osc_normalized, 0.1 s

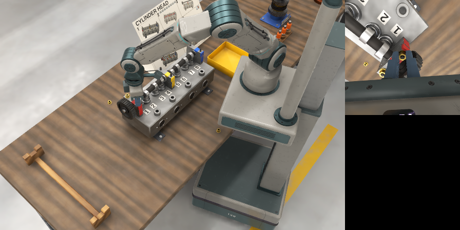R 481 299 202, -1 0 -100, -50 86 0, 12. Base. Camera 25 1101 1312, 22 -57 -80, -93 -36 0

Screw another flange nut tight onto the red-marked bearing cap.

[0.000, 0.000, 0.000, 0.002, -0.003, -0.012, 0.89, 0.000, 0.000, 0.000]
